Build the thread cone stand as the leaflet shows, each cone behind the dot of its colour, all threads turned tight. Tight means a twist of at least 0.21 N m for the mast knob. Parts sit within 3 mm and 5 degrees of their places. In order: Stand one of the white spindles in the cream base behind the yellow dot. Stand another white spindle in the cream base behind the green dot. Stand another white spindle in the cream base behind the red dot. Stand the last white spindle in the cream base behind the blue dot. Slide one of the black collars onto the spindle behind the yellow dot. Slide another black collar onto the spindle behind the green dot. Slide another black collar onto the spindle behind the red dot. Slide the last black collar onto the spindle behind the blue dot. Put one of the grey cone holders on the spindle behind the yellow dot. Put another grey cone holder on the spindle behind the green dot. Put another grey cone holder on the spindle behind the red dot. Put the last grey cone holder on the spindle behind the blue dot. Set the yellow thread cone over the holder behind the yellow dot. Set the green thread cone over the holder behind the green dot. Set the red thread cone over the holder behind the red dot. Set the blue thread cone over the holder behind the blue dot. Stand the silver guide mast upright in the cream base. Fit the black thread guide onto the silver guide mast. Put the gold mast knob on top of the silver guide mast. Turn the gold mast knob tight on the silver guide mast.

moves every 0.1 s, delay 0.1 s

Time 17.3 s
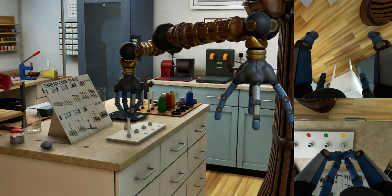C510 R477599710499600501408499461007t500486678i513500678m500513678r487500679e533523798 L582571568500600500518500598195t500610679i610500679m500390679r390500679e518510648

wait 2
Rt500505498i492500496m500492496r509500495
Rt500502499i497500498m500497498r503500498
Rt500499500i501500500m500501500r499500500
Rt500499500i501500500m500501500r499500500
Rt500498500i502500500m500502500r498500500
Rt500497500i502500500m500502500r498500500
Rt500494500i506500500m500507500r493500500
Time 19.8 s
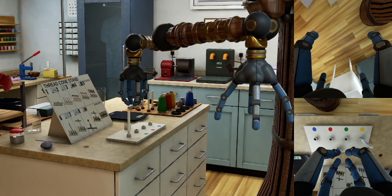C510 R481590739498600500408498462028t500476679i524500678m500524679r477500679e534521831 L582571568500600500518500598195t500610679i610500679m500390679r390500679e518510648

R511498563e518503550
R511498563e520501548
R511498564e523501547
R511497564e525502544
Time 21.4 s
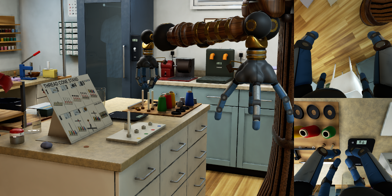C510 R498586849500600499408499461028t500476679i524500678m500524679r477500679e587520904 L582571568500600500518500598195t500610679i610500679m500390679r390500679e518511648

R505499526
R504499516
R502499507
R501499502
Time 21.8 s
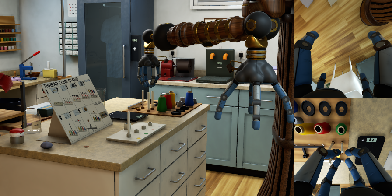C510 R500586861500600499408499461028t500476679i524500678m500524679r476500679e594520908 L582571568500600500518500598195t500610679i610500679m500390679r390500679e518511648

hold
hold
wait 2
R501500499
hold
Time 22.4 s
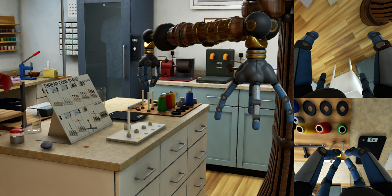C510 R499586862500600500408500462028t500476679i524500678m500524679r476500679e594520908 L582571568500600500518500598195t500610679i610500679m500390679r390500679e518511648

hold
hold
R500503500
R500508500
R500516500
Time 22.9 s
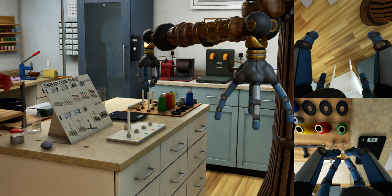C510 R499586862500600500408500462028t500476679i524500678m500524679r476500679e594520908 L582571568500600500518500598195t500610679i610500679m500390679r390500679e518511648

R500523500
R500525500e497511496
R501523500e497509496
R502517500
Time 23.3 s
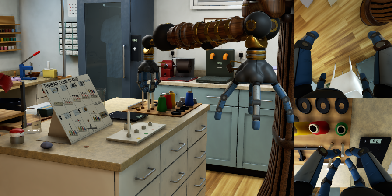C510 R499596861500600500408500461028t500476679i524500678m500524679r476500679e593525906 L582571568500600500518500598195t500610679i610500679m500390679r390500679e518511648

R501510500
R501504501
hold
hold
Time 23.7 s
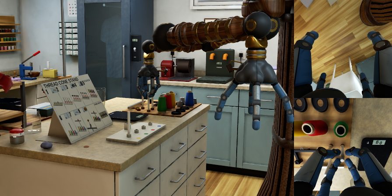C510 R499601861500600500408500462028t500476679i524500678m500524679r476500679e594527906 L582571568500600500518500598195t500610679i610500679m500390679r390500679e518510648

Rt500506500i496500500m500495500r505500500
hold
Rt500506500i496500500m500495500r505500500
Rt500506500i495500500m500495500r506500500
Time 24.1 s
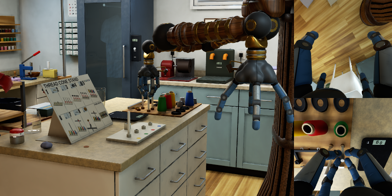C510 R499601862500600500408500462019t500481679i521500679m500520679r480500679e594527906 L582571568500600500518500598195t500610679i610500679m500390679r390500679e518510648

Rt500506500m500495500r505500500
Rt500506500i495500500m500495500r506500500
Rt500506500i495500500m500494500r506500500
Rt500501499i495500500m500499499r501500499
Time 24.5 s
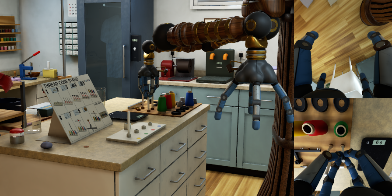C510 R499601861500600500408500462009t500487680i516500679m500516680r485500680e594527906 L582571568500600500518500598195t500610679i610500679m500390679r390500679e518510648

Ri494500500
R501501500t500506497i496500498m500493497r507500497
Rt500510496i493500495m500488495r512500495
Ri492500494r513500494
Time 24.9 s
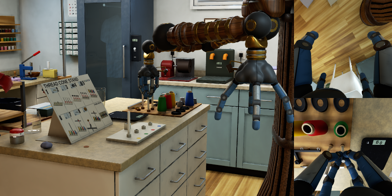C510 R499601861500600500408500462008t500488680i514500680m500515680r486500680e594527906 L582571568500600500518500598195t500610679i610500679m500390679r390500679e518510648

Rt500510495i490500493m499487493r513500493
Rt500509495i490500494m499486493
hold
Rt500509495
hold
R502497500i489500494m499486492r513499493
R502492500t500510495m499485492r514499493
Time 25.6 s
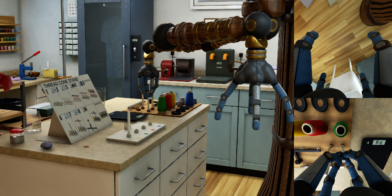C510 R499601861500600500408500462007t500489680i513500679m501515680r487500680e594527906 L582571568500600500518500598195t500610679i610500679m500390679r390500679e518510648

R501483500
R500473498
R499470491r514500492e490485499
R499475480i488501493e485486496
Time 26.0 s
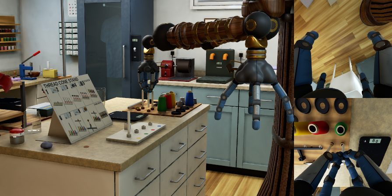C510 R499592861499600500408499462007t500489680i513500679m501515680r487500680e594524906 L582571568500600500518500598195t500610679i610500679m500390679r390500679e518510648

R497484467m499484491e478493490
R495493454500500499500e471499484
R494498445e466502479
R494499440e464503476
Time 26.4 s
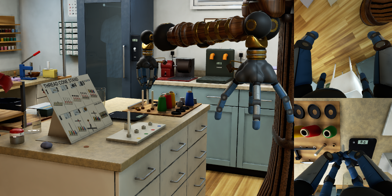C510 R497587844500600500408500462007t500489680i513500679m501515680r487500680e585521903 L582571568500600500518500598195t500610679i610500679m500390679r390500679e518511648

R494499438e463503473
R494499438e463503470
R494498438e463503467
R494499438e464502465
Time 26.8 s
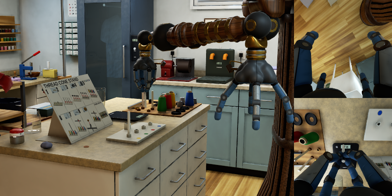C510 R494587816501600500408501462007t500489680i513500679m501515680r487500680e570521891 L582571568500600500518500598195t500610679i610500679m500390679r390500679e518511648

R493499439e465502462
R493498439e466502459
R494499438e468502457
R494499439e470501455
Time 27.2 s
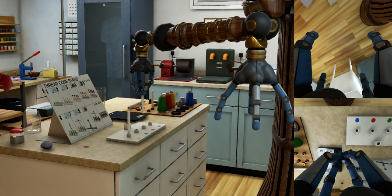C510 R491586788501600501408501462007t500489680i513500679m501515680r487500680e554522874 L582571568500600500518500598195t500610679i610500679m500390679r390500679e518511648

R494498439e472499453
R494498439e473498449
R494498439e476498448
R494498438e479497446
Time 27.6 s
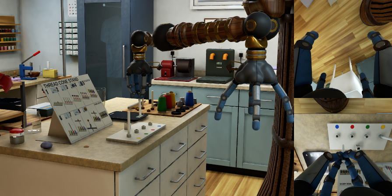C510 R488586761501600501408501462007t500489680i513500679m501515680r487500680e542521853 L582571568500600500518500598195t500610679i610500679m500390679r390500679e518511648

R494499442e483498447
R495499449e487497452
R497502459
R498508472
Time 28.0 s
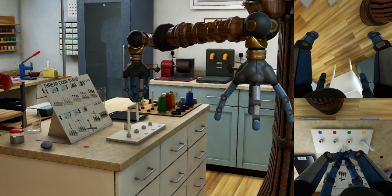C510 R485586736501600501408501462007t500489680i513500679m501515680r487500680e534519830 L582571568500600500518500598195t500610679i610500679m500390679r390500679e518510648

R499513484
R500513494
R501509500
hold
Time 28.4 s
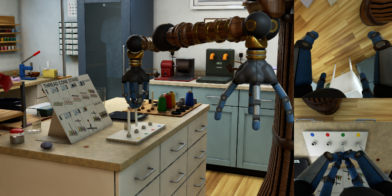C510 R484592729501600500408501462007t500489680i513500679m501515680r487500680e533522822 L582571568500600500518500598195t500610679i610500679m500390679r390500679e517510648

hold
hold
hold
hold
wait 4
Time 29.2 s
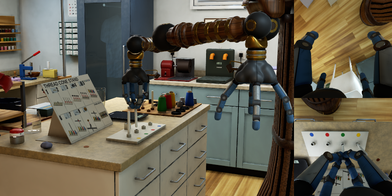C510 R484592729500600500408500462007t500489680i513500679m501515680r487500680e533522822 L582571568500600500518500598195t500610679i610500679m500390679r390500679e518510648

Rt500510494m498484491
hold
hold
R503502502500500502500
R505505502501500504500
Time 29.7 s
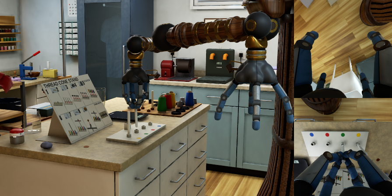C510 R484592729500600500408500462006t500489680i513500679m500515680r487500680e533522822 L582571568500600500518500598195t500610679i610500679m500390679r390500679e518510648

R505507502
R504508501500500502500
R502509501500500501500
R501509502
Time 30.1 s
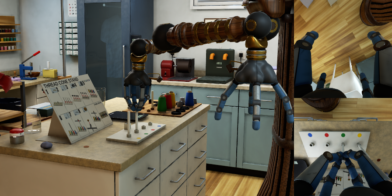C510 R486596729496600501408497462006t500489680i513500679m500515680r487500680e534524823 L582571568500600500518500598195t500610679i610500679m500390679r390500679e518510648

R501508501
R501506501
R502503501e499499496
hold
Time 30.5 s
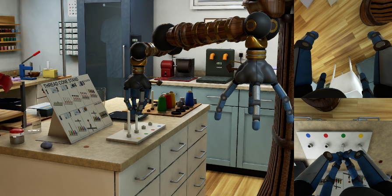C510 R485599729496600501408497462006t500489680i513500679m500515680r487500680e534526823 L582571568500600500518500598195t500610679i610500679m500390679r390500679e518510648

hold
R501499501
Rt500507496i492501495m498488493r511500493
Rt500503499i497500499m499496498r504500498
Rt500499500i501500500m500501500r499500500
Rt500499500i501500500m500501500r499500500
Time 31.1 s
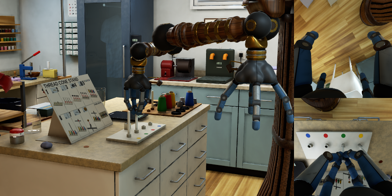C510 R485599729496600501408497462008t500489680i514500679m500516680r486500680e534526823 L582571568500600500518500598195t500610679i610500679m500390679r390500679e518510648

Rt500498500i502500500m500501500r499500500
Rt500498500i502500500m500502500r498500500
Rt500493499i505500499m500505499r495500499
Rt500489499i511500500m500509499r491500499
Rt500491499i509500500m500506499
Ri504500501m500503500
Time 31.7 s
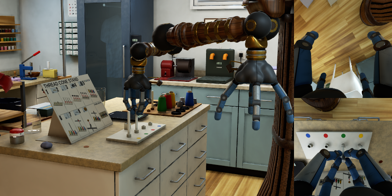C510 R485599729496600501408497462021t500481679i520500678m500521679r481500679e534526823 L582571568500600500518500598195t500610679i610500679m500390679r390500679e518510648

Rt500499500r498500500
hold
hold
R501494501
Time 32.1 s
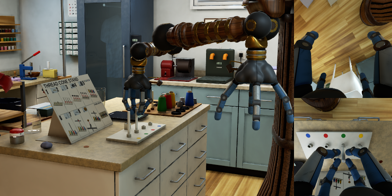C510 R485599729496600501408497462029t500476679i524500679m500524679r476500679e534526823 L582571568500600500518500598195t500610679i610500679m500390679r390500679e518510648

R502487501
R502480502
R502477506
R503483516
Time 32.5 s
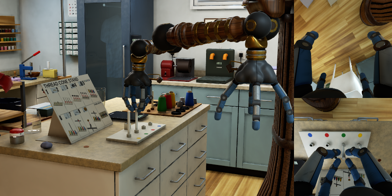C510 R486595730496600501408497462029t500476679i524500679m500524679r476500679e534524824 L582571568500600500518500598195t500610679i610500679m500390679r390500679e518510648

R505492528e503496522
R507496543e507497535
R509497554500500499500e513501546
R510497561e517504549
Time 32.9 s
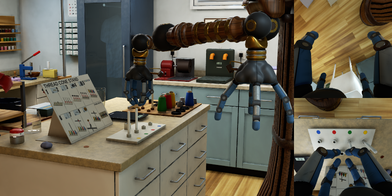C510 R487590741496600501408496462029t500476679i524500679m500524679r476500679e536521836 L582571568500600500518500598195t500610679i610500679m500390679r390500679e518510648

R510497564e521503551
R510497565e524502550
R511498565500500498500e527501549
R511498566e529500546
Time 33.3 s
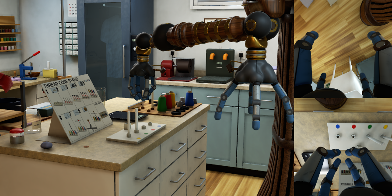C510 R491589769496600500408496462029t500476679i524500679m500524679r476500679e545523860 L582571568500600500518500598195t500610679i610500679m500390679r390500679e518510648

R510498566e531499544
R510498566e532499540
R511497566e534498538
R511497566e535498535
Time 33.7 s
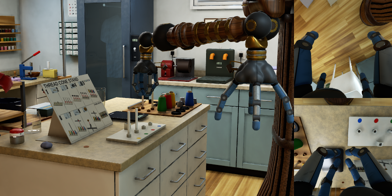C510 R494588798497600500408497461029t500476679i524500679m500524679r476500679e560523881 L582571568500600500518500598195t500610679i610500679m500390679r390500679e518511648

R510498565500500499500e535497532
R510498565e535496529
R510497565501500499500e535496526
R511497565e536496524
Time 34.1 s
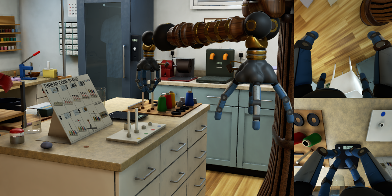C510 R498587827498600500408498461029t500476679i524500679m500524679r476500679e577521897 L582571568500600500518500598195t500610679i610500679m500390679r390500679e518511648

R511497565500500499500e534495521
R510498564e532495518
R509498561e527494514
R508498552
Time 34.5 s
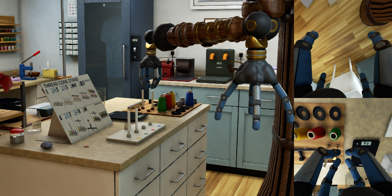C510 R502586855499600499408499461029t500476679i524500679m500524679r476500679e594519908 L582571568500600500518500598195t500610679i610500679m500390679r390500679e518511648

R507498541
R505498528501500499500
R503498516
R502499507
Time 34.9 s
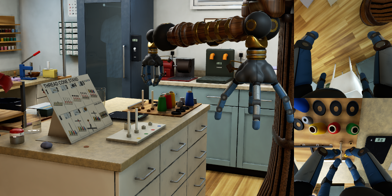C510 R505586874500600499408499461029t500476679i524500679m500524679r476500679e603518912 L582570569500600500518500598195t500610679i610500679m500390679r390500679e518511648

L501500500
hold
hold
hold
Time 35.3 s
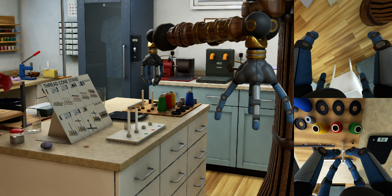C510 R505586876500600500408500461029t500476679i524500679m500524679r476500679e603518912 L582571569500600500518500598195t500610679i610500679m500390679r390500679e518511648

hold
R501500499
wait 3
R501503500
R500508500
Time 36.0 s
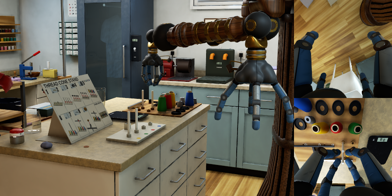C510 R505586876500600500408500461029t500476679i524500679m500524679r476500679e603518912 L582571569500600500518500598195t500610679i610500679m500390679r390500679e518511648

R500516499
R500523499e498511497
R501525500e499512497
R502523501e499511497
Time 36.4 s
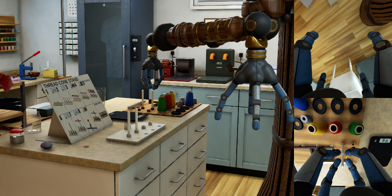C510 R504593875500600500408500461029t500476679i524500679m500524679r476500679e603522911 L582571569500600500518500598195t500610679i610500679m500390679r390500679e518511648

R501517500
R501511500
hold
R501500500
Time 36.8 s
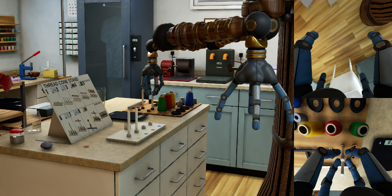C510 R504601875500600500408500461029t500476679i524500679m500524679r476500679e603526910 L582571569500600500518500598195t500610679i610500679m500390679r390500679e518511648

Rt500503500i497500500m500496500r503500500
Rt500505500i495500500m500494500r506500500
Rt500506500i494500500m500494500
Rt500506500i494500500m500493500r506500500
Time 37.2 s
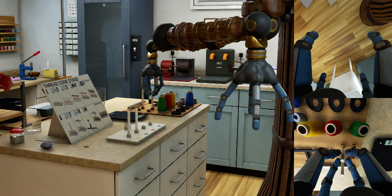C510 R504601875500600500408500461023t500479679i522500679m500522680r478500679e603526910 L582571569500600500518500598195t500610679i610500679m500390679r390500679e518511648

Rt500506499i494500499m500493499r506500499
Rt500506499i494500499m500493499r506500499
Rt500505500i494500500m500493499r506500500
Rt500499500i498500500m500499499r501500500
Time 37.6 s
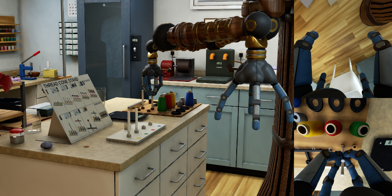C510 R504601875500600500408500461010t500486679i515500679m500515680r485500679e603526910 L582571569500600500518500598195t500610679i610500679m500390679r390500679e518511648

Rt500503498i496500497m500494496r505500497
Rt500506496i491500494m500489494r509500494
Rt500509495i489500493m500487492r513500492
Rr512500493
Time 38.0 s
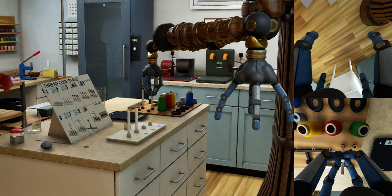C510 R504601875500600500408500461008t500486679i513500679m500513679r486500679e603526910 L582571569500600500518500598195t500610679i610500679m500390679r390500679e518511648

Rm499488493
hold
hold
R502494500
R502486500
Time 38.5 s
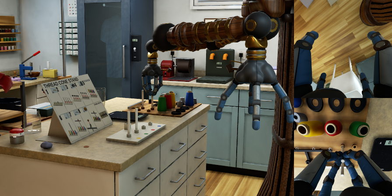C510 R504601875500600500408500461007t500487679i513500678m500513679r487500679e603526910 L582571569500600500518500598195t500610679i610500679m500390679r390500679e518511648

R501476498
R500469493e493484501
R499473482e489486499
R498481470e483492495
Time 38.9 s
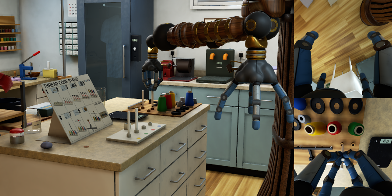C510 R504592874500600500408500461007t500487679i513500678m500513679r487500679e603521911 L582571569500600500518500598195t500610679i610500679m500390679r390500679e518511648

R496491455e476499490
R494496444e468502485
R494499437m501489494e465504482
R495499435e463505479
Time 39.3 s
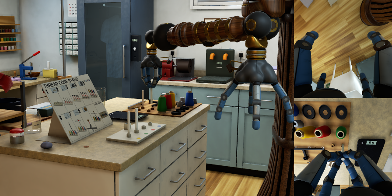C510 R502587855500600500408500461007t500487679i513500678m500513679r487500679e593519907 L582571569500600500518500598195t500610679i610500679m500390679r390500679e518511648

R495498435e461504476
R494498435e460503473
R494499434e459503469
R494499434e460504466
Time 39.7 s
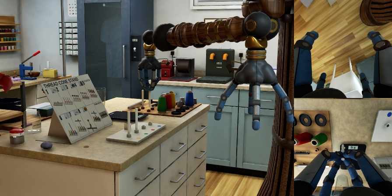C510 R500586826500600501408500461007t500487679i513500678m500513679r487500679e577521897 L582571568500600500518500598195t500610679i610500679m500390679r390500679e518511648

R495499435e461505463
R495499436e462504460
R494499436e464501459
R494498436e465500455
